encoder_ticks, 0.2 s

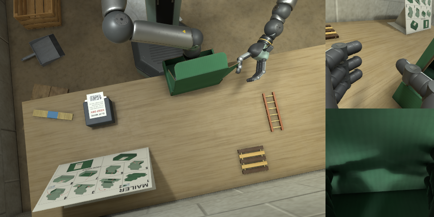R joints 94 8 -114 100 -63 -11 84, 495 19 879, 20 6 -98, -11 99 3, 126, tips 0 -77 144, 23 75 146, 0 74 147, -23 74 147. L joints 31 78 -66 115 12 9 163, 569 230 1010, 72 -67 -18, -66 -74 16, 48, tips 0 32 145, 23 -33 147, 0 -33 147, -23 -33 147. Torso joints 770. Base. Camera 846 -194 2009, -19 4 -98, 19 98 0
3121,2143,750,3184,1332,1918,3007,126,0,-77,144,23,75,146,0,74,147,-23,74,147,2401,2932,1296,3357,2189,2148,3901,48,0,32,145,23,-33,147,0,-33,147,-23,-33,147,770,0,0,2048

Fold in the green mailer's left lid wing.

3114,2135,741,3175,1333,1909,3006,119,0,-73,146,23,68,149,0,74,147,-23,74,147,2422,2924,1301,3340,2133,2231,3896,51,0,35,145,23,-33,147,0,-33,147,-23,-33,147,769,0,0,2048
